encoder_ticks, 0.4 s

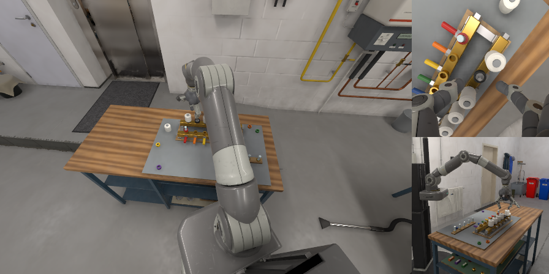R joints 9 50 2 68 -20 71 -29, 749 -95 175, 3 0 -100, 100 3 3, 57, tips 0 -42 175, 30 125 157, 0 39 178, -30 124 158. Torso joints 837. Base. Head -22 51. Camera 10 128 861, 59 -24 -77, -38 -92 0
2151,2616,2066,2824,1817,2852,1718,57,0,-42,175,30,125,157,0,39,178,-30,124,158,837,0,0,2048,1794,2625

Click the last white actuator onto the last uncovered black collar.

2040,2707,2061,2698,1801,2895,1809,58,0,-42,175,30,125,156,0,39,178,-30,125,157,837,0,0,2048,1794,2625
